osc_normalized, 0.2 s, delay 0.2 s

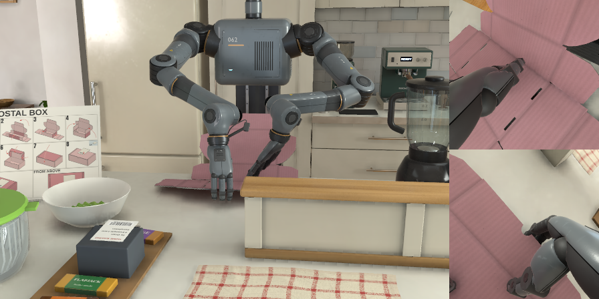R 617 -18 958, -40 -9 -91, 89 21 -41, 61, tips 17 8 124, 27 86 125, 6 85 125, -16 85 121. L 508 136 953, 10 35 -93, 24 90 36, 28, tips 58 -103 74, 33 -140 100, 6 -154 100, -22 -145 97. Base. Camera 2123 259 1515, -95 -17 -27, -18 98 -2

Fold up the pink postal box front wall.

[0.000, 0.000, 0.000, 0.000, 0.000, 0.000, -0.26, 0.000, 0.000, 0.000, 0.004, -0.007, -0.001, 0.000, 0.000, 0.000, 0.000, 0.000, 0.000, 0.003, -0.002, -0.035, 0.005, -0.002, 0.003, 0.42, 0.000, 0.000, 0.000, 0.000, 0.000, 0.000, 0.000, -0.009, -0.005, 0.000, 0.000, 0.000, 0.000, 0.000, 0.002]
